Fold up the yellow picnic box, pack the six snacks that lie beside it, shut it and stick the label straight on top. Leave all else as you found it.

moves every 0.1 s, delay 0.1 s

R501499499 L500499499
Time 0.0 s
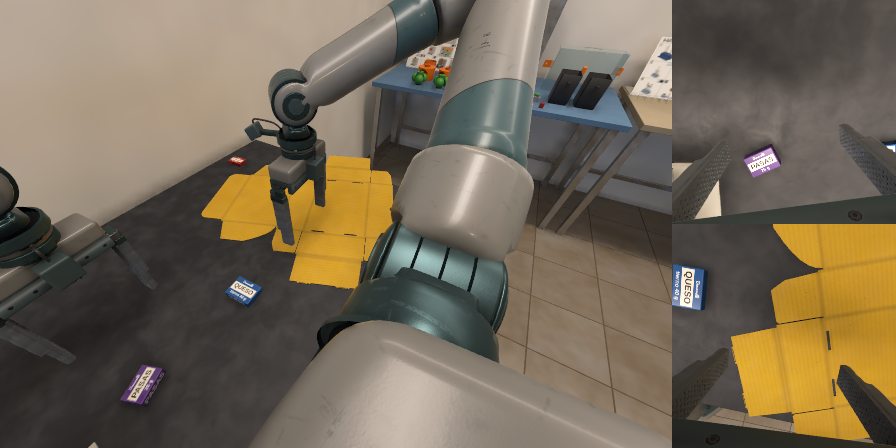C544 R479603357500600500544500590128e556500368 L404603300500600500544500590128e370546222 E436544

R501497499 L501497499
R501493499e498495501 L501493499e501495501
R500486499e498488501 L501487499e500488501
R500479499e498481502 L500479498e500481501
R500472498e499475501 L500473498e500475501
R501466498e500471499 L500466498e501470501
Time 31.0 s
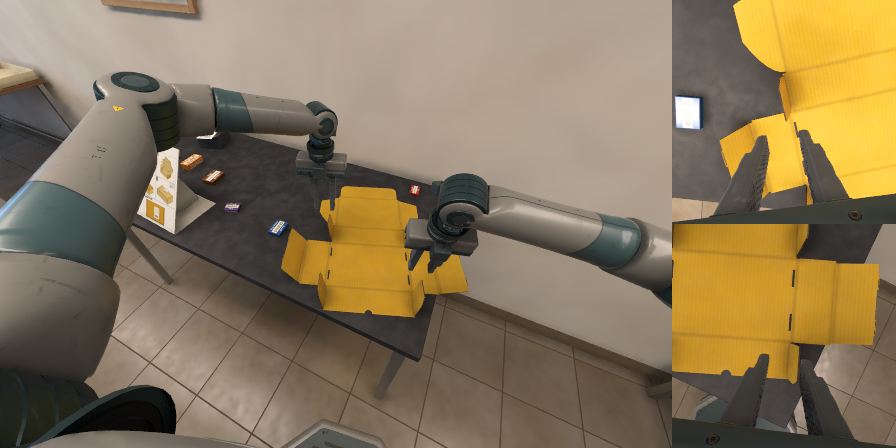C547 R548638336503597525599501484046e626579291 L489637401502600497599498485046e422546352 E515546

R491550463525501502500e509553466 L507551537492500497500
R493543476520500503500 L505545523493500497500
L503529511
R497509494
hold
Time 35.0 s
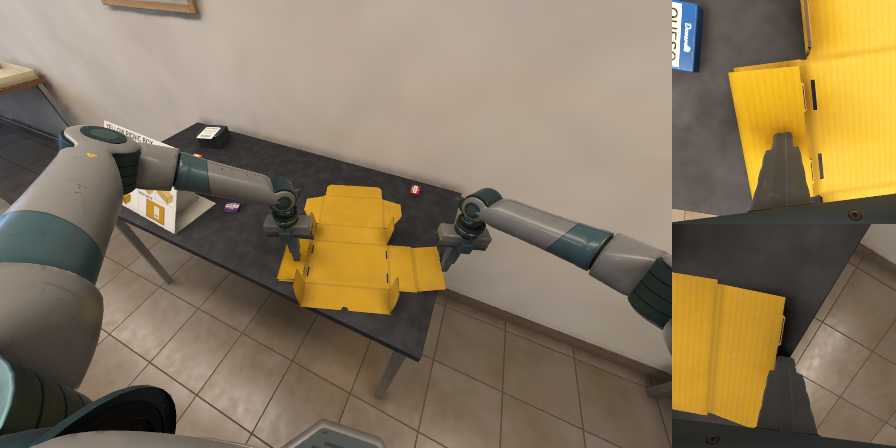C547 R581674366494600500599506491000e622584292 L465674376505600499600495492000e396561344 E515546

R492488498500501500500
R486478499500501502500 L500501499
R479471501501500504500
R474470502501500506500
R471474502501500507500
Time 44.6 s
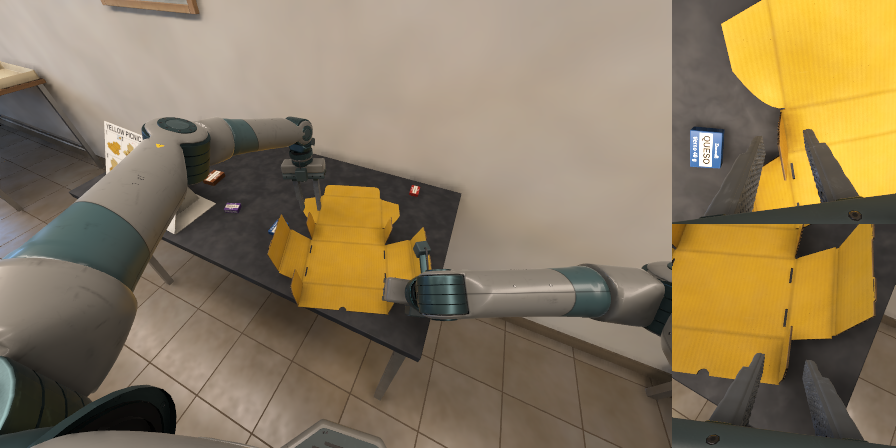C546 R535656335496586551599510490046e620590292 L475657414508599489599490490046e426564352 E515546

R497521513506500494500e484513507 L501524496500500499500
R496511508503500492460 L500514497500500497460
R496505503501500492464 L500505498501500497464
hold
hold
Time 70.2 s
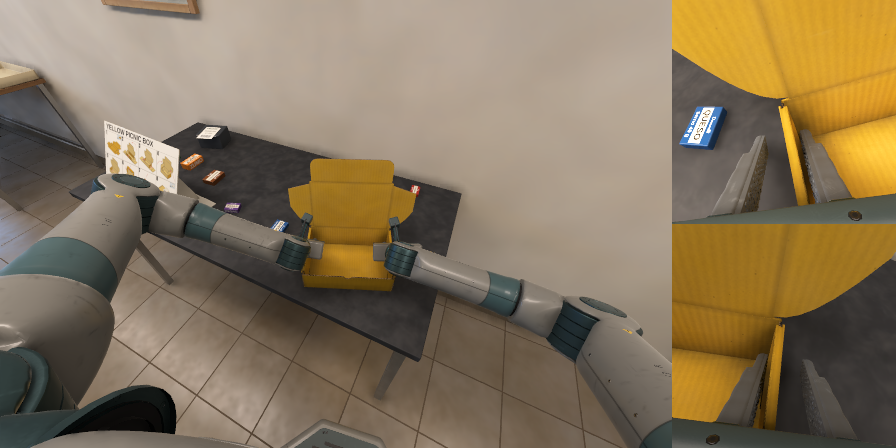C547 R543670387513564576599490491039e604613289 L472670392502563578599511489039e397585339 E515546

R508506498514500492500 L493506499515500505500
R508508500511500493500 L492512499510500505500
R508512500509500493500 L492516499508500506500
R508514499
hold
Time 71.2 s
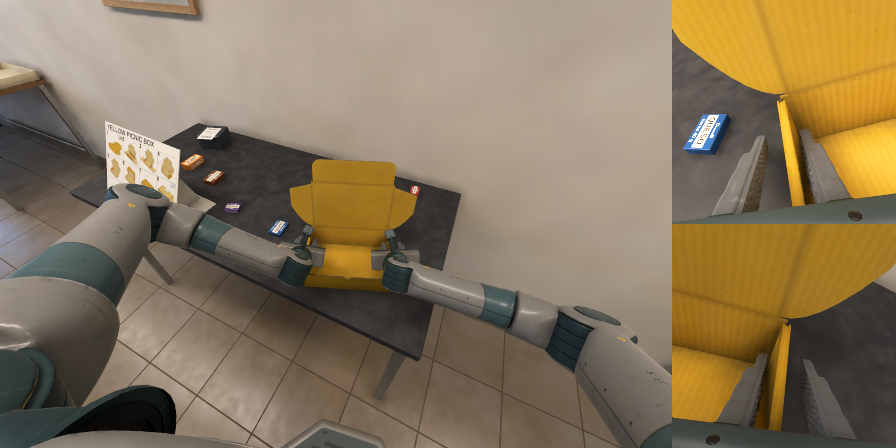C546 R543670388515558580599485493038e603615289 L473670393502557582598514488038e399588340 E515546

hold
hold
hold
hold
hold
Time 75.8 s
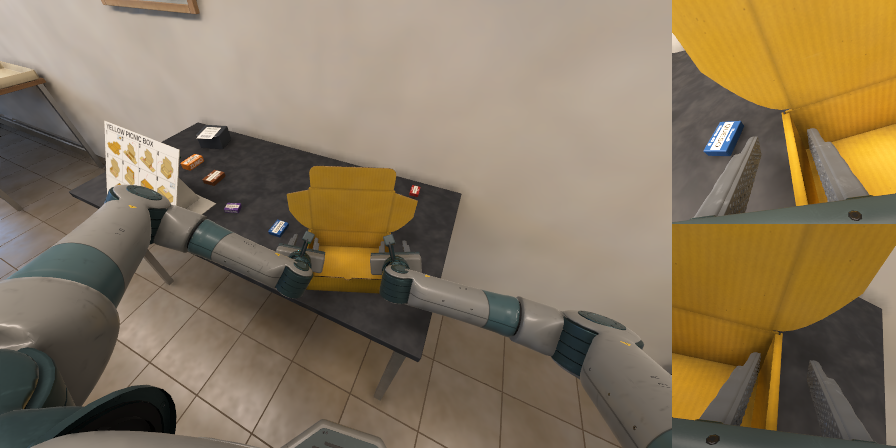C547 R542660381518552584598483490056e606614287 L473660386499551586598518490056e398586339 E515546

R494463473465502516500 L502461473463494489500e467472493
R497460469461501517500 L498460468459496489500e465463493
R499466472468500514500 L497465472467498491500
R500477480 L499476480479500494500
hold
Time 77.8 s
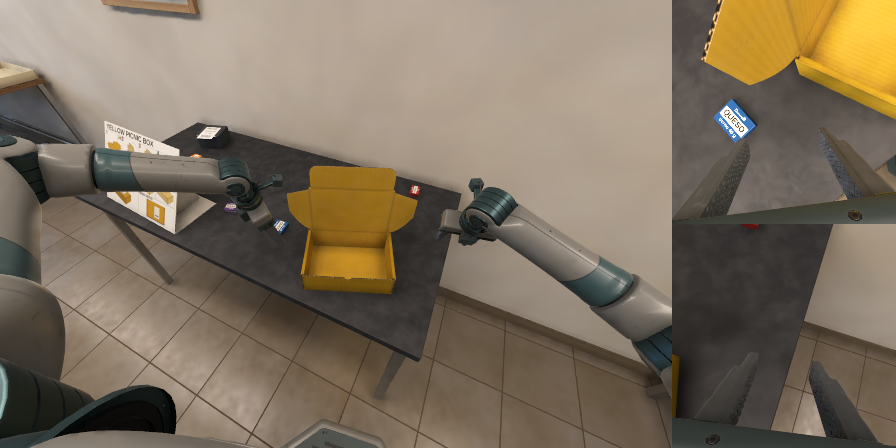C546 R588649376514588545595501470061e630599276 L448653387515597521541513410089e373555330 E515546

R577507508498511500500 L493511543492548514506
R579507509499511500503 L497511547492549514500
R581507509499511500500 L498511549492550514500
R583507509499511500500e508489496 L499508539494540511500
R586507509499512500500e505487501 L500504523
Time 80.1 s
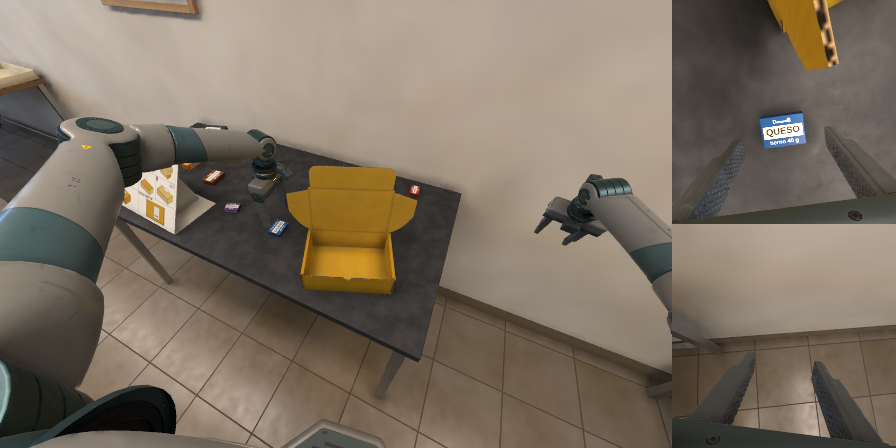C547 R667658386527591533578500437067e632589280 L445658409500600500462500408095e398558345 E515546

hold
hold
hold
L498519501500501500500
L496538503
L496548502e520530505
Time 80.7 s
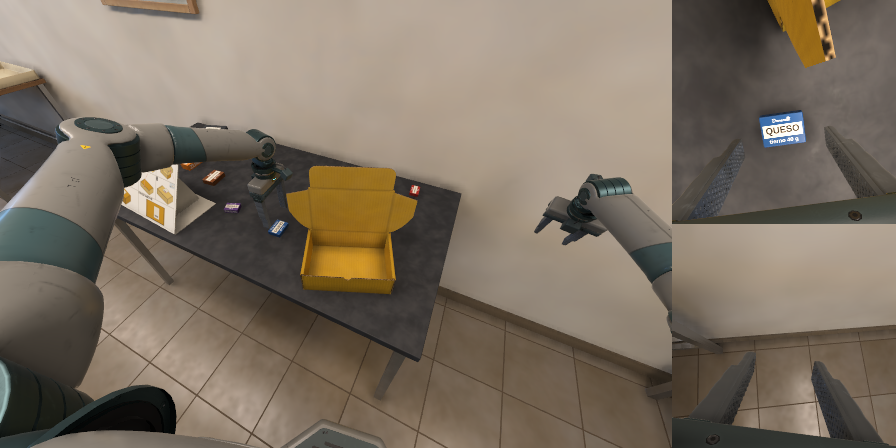C547 R667657386527591533578500437067e632589280 L444660410500600500461500408095e399561345 E515546

R499499499 L498543501
L499529500
L500516499501501500460
L500506499501501500460
L499500499500500500460
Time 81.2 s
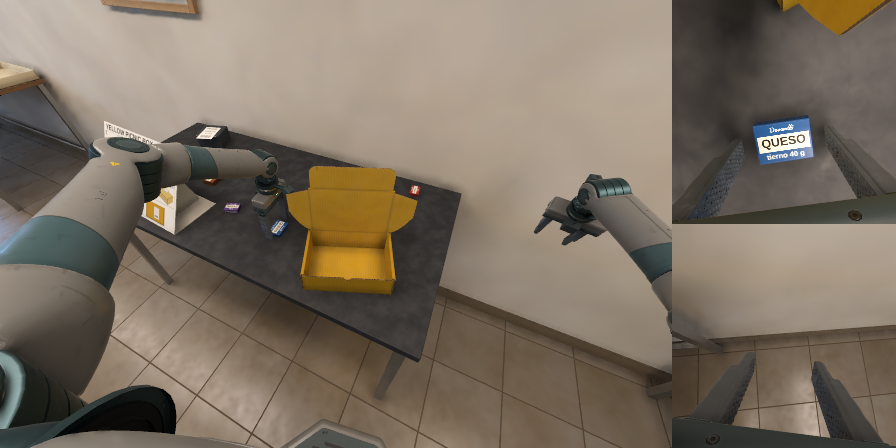C547 R667658386527591533578500437067e632589280 L444675410500600500461500408069e402568346 E515546

L499496499500500500490
L499490498500500500490
L496468492500499500490
L490447482500497500500
L479444464500494500500e452463482
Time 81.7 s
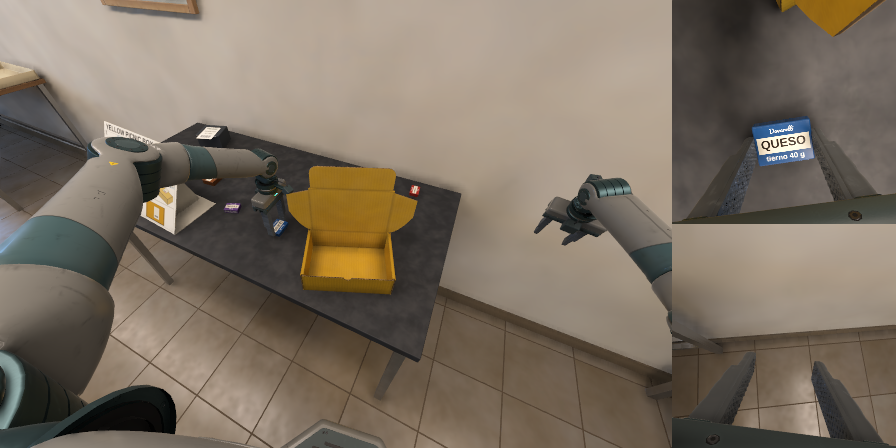C547 R667658386527591533578500437067e632589279 L443670409500600500461500408064e398563344 E515546

L468456444500491500500e440466472
Re496500506 L462474428499487500500e435475463
L464484420499481500500e438483460
L482489418498472500500
L503489420498462500500
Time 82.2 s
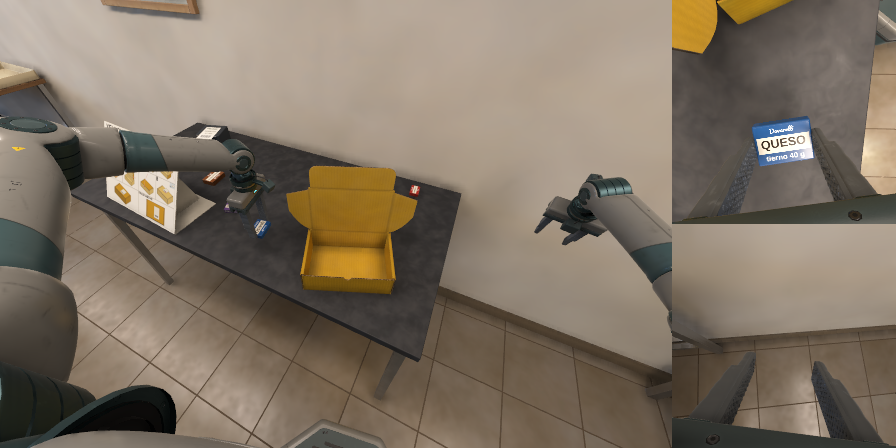C547 R667657386527591533578500437067e632589280 L431656387500600501476501403064e373552331 E515546

L525488428499455500500
L539487437499451500500
L549486444499450500500
L552486447499449499500e517514513
L554487448499449499500e520525515
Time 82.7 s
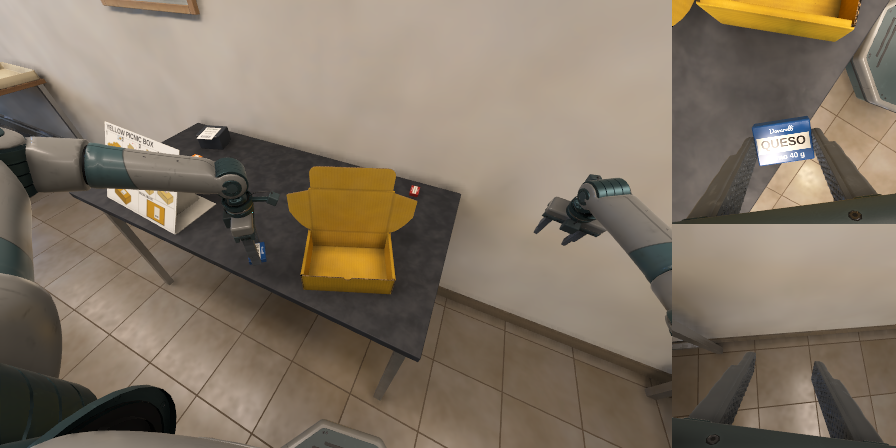C547 R667658386527591533578500437067e632589280 L442652361499600501537501407064e371553329 E515546

L555487449499449499500e522538515
L556487451499448499500e530547517
L562487459499449500500e543546524
L571488475500452500500
L578489497500458500500
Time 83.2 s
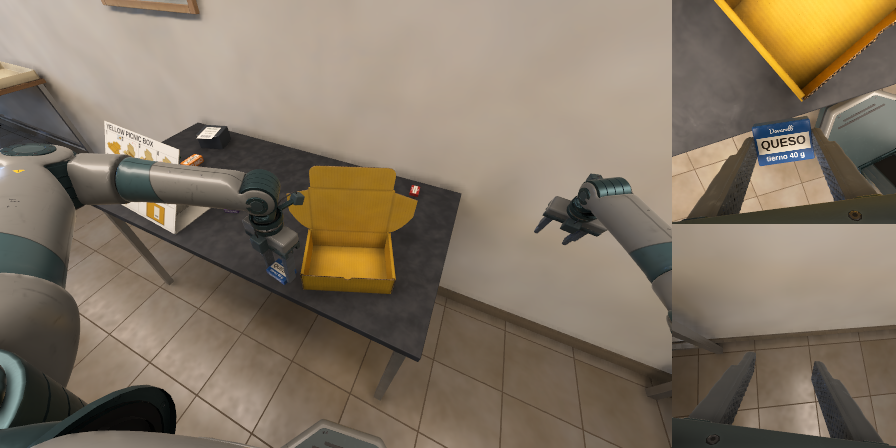C546 R667657386527591533578500437067e632589280 L465646343500600500588500452064e384568337 E515546

L580491520500468499500
L577498535500477499500
L571507543501484499500
L558513538501489499500
L537511526
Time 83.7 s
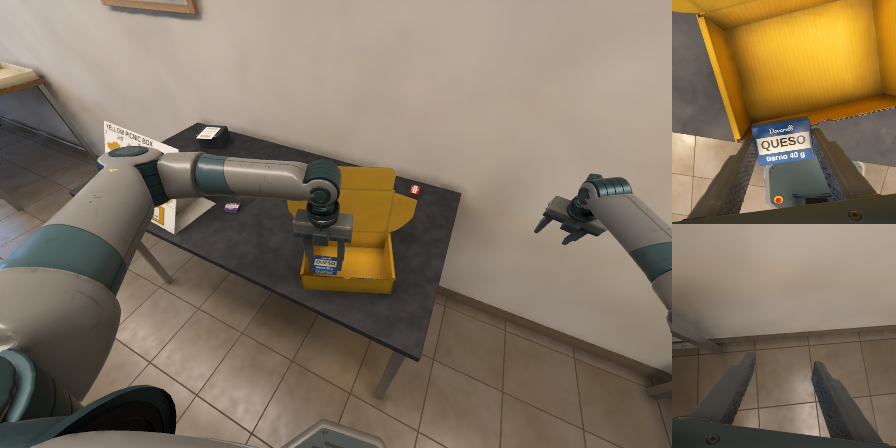C547 R667657386527591533578500437067e632589280 L495645352499600499599501489064e412573348 E515546

L518506513501497499500
hold
hold
hold
hold
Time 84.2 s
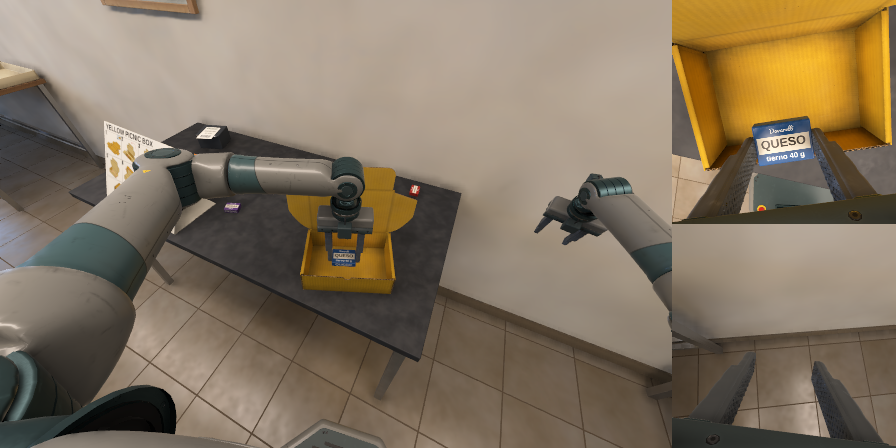C547 R667657386527591533578500437067e632589280 L502648357500600500600500493064e417574349 E515546

hold
L499526500e503511498
L499552501501500500500
L499568500
L499565500
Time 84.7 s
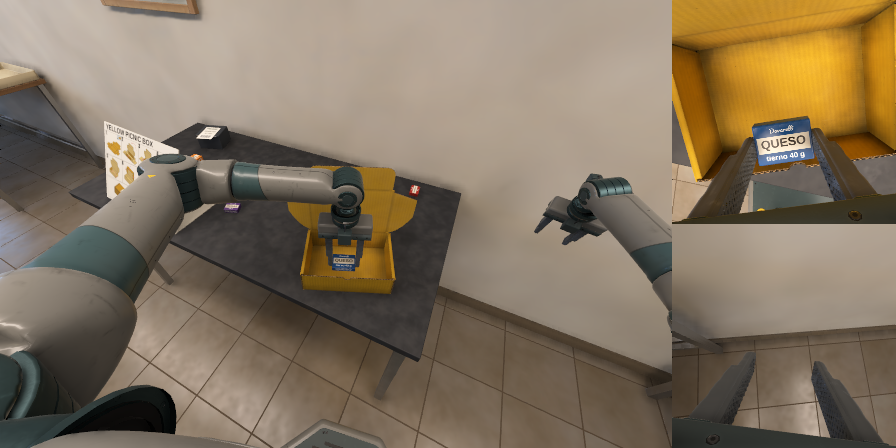C547 R667657386527591533578500437067e632589280 L502660357500600500600500493064e418580348 E515546

L499549500
L499533499
L499517499
L499507499500500500511
L499500499
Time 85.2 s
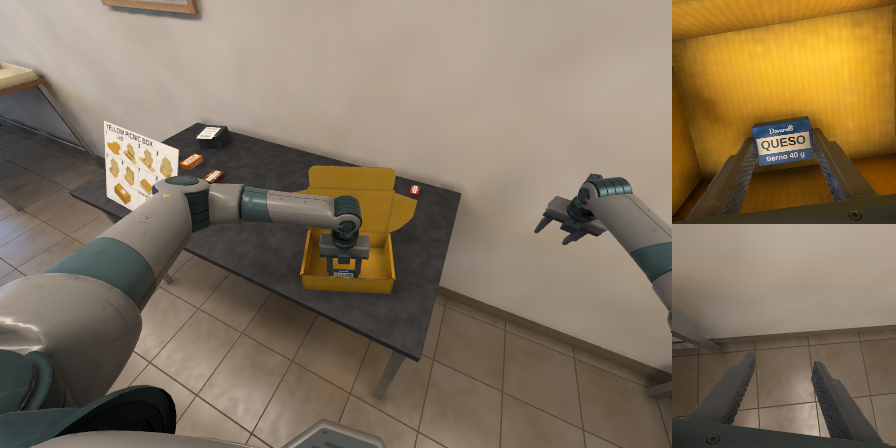C547 R667657386527591533578500437067e632589280 L502674357500600500600500493068e419588346 E515546

L500492499
L500471499
L498447500e494471508
L490428502502502499500e485459509
L479421505503505499506
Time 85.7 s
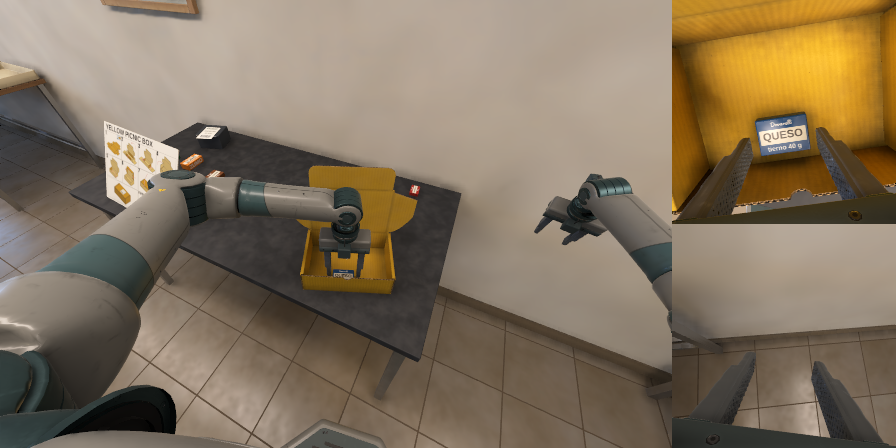C547 R667657386527591533578500437067e632589280 L501661358500600501600500493075e417581347 E515546

L456435511506512499500
L435455518509518498504
L418476523511522498500
L415488524512523497500e414484463
L436495517509517498500e438488470
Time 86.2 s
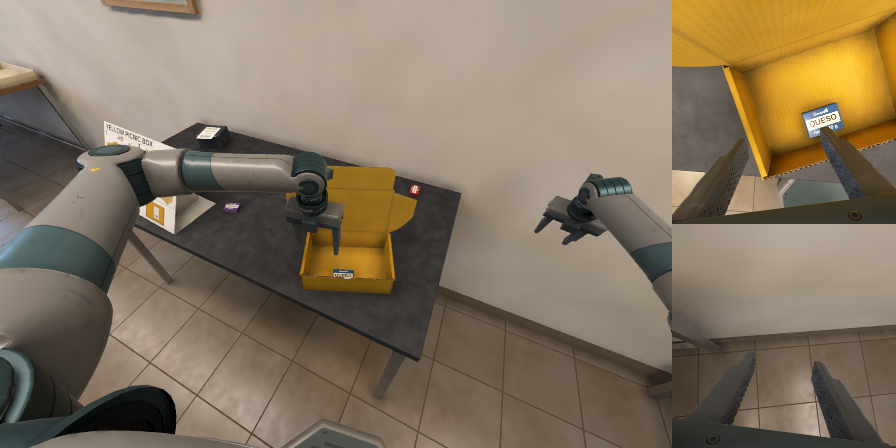C547 R667657386527591533578500437067e632589280 L478643365505599512596499471085e392569341 E515546

hold
L487499503502504500500
hold
hold
L499499499
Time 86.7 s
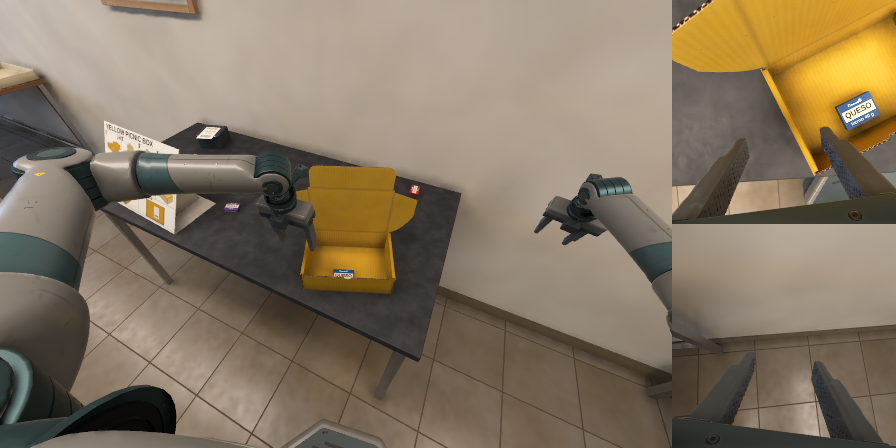C547 R667657386527591533578500437067e632589280 L469643367507598516593500463085e382566336 E515546

hold
hold
B502503504
B510511515
B520522531
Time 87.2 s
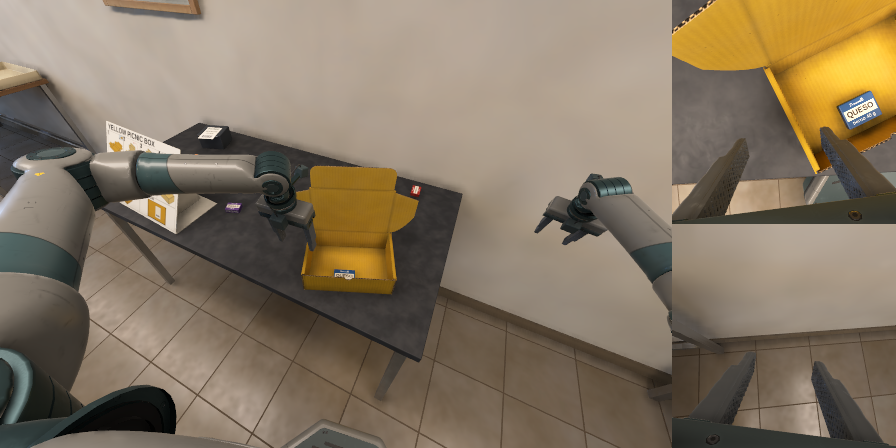C546 R667657386526591533578500437067e631589282 L469642368506598516593500463085e381567338 E515546

B529533546
B535541557
B538545562
B537544562
B533540556
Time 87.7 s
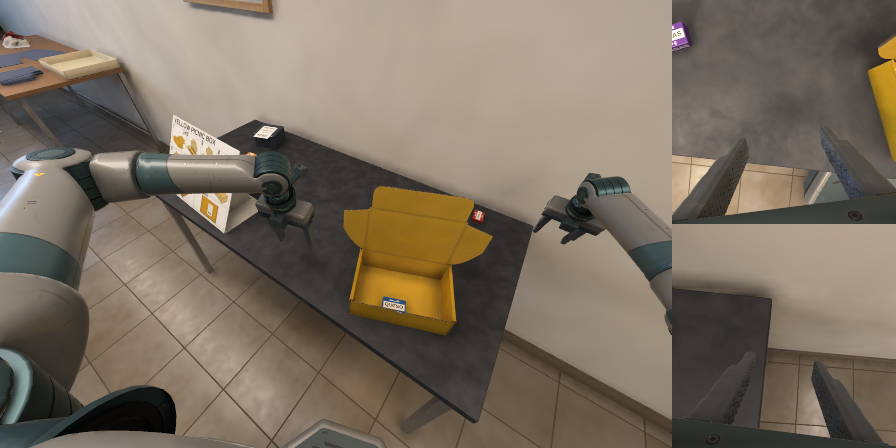C547 R667657385527591532578499437067e632589279 L469644367507599516593500463085e383566335 E515546

B527532545
B518521530
B508509514
hold
hold
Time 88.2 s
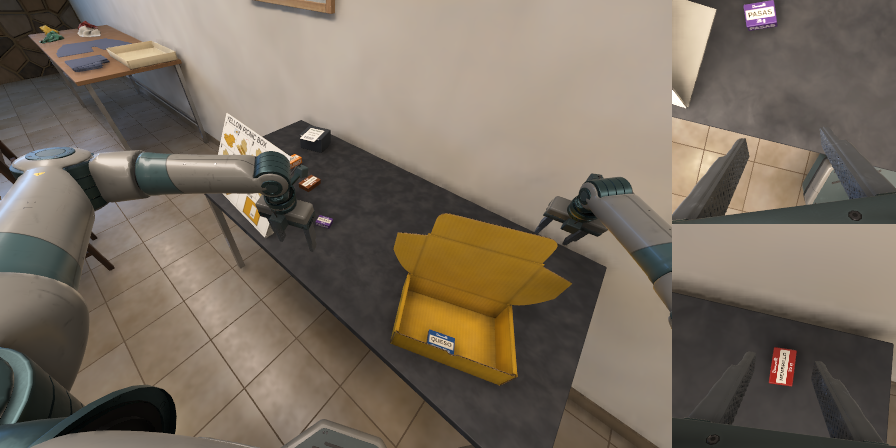C547 R668657385527591532577499437067e633589279 L470643366507598516593499463085e383566335 E515546

hold
hold
L497502502500500500500
hold
hold
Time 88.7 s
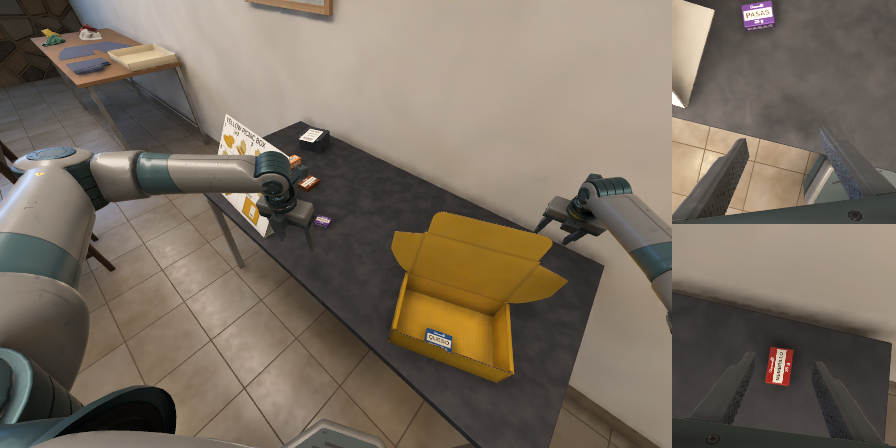C547 R667657386527591532578500437067e632589280 L469643367507598516593500463085e383566336 E515546

hold
hold
hold
hold
R499519502500501500500 L507506523
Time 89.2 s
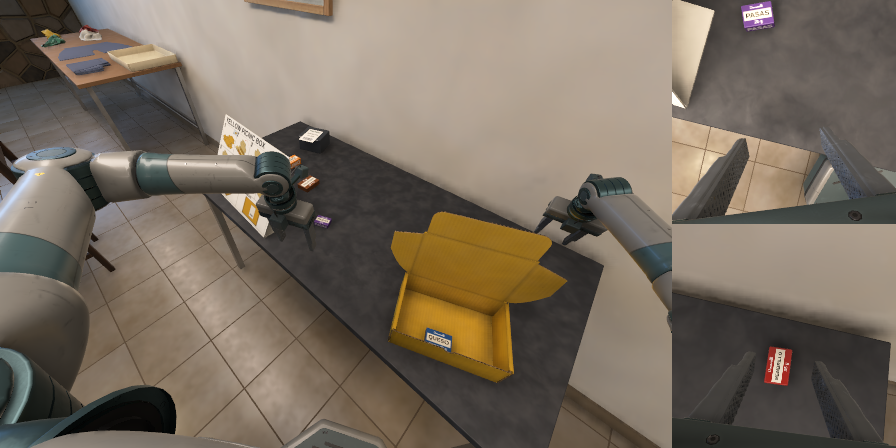C547 R667657386527591533578500437067e632589280 L469643367506598516593500463085e383567336 E515546

R499537504500502500500 L514513547
R498548504 L520519568
R499543502 L522522576e547511522
R499529500 L523523577e552511522
R500515498501500499460 L523522577e558510522
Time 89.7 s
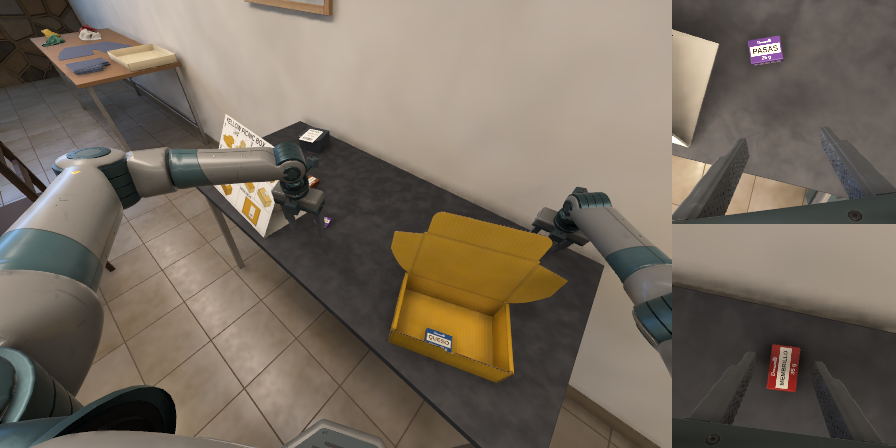C547 R667672387527591532577500436067e625594285 L476650390506599515593500463085e396570342 E515546

R500505497501500500460 L523521577
R499499498501500500460 L521520573
R499496499500500500465 L516514554
R498489498
R496467493 L503502512
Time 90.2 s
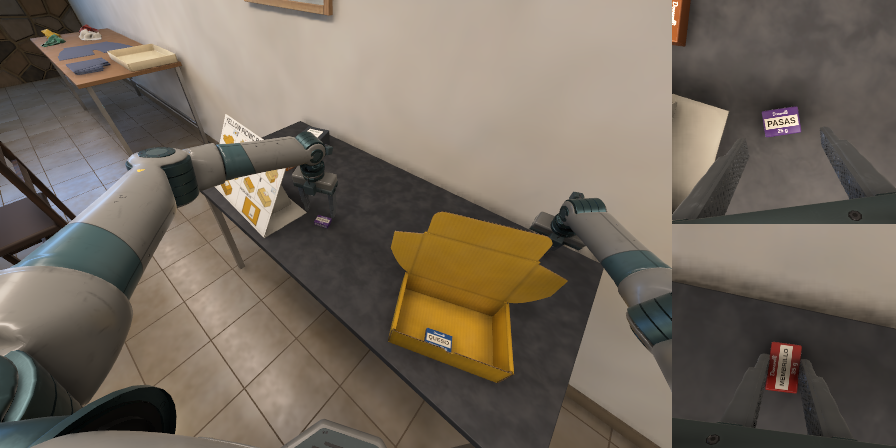C547 R667673387527591532577500436035e624594284 L483657415506599515593500463085e417574349 E515546

R493443487500499500500
R488433474500498500500e538483464
R483436461500497501500
R477443449500496501500
R472448438499494501500
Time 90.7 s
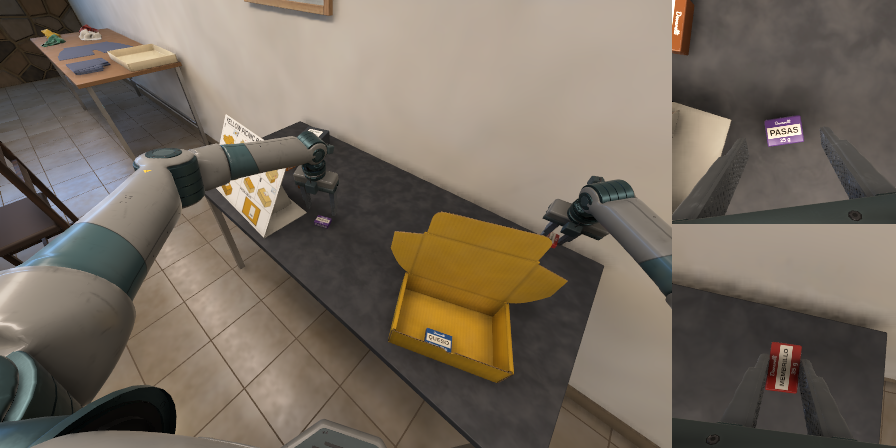C547 R662651378527590534578500438035e639590269 L484658417506598516593500463085e417574349 E515546

R468449432499494501500
R466450428499493501500e535480439
R465450426499493501500
R465450426499493501500
R465451426499493501500
